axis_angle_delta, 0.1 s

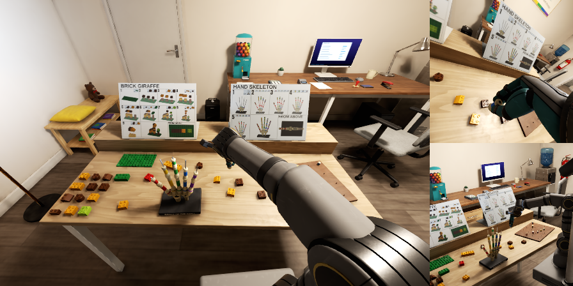R 459 61 973, 11 14 -98, 74 -68 -1, 5, tips 13 29 104, 20 47 106, 6 46 106. Base. Camera 25 152 1415, 78 -6 -62, -7 -100 0

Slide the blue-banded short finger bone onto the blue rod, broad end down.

position: -0.6 6.0 3.1; rotation: 0.18 -0.03 0.98 2.5; gripper: 0.0; thumb: 0.1 0.5 -0.2; index: -0.1 -0.3 -0.1; middle: 0.0 -0.3 -0.1
base: 0.0 0.0 0.0
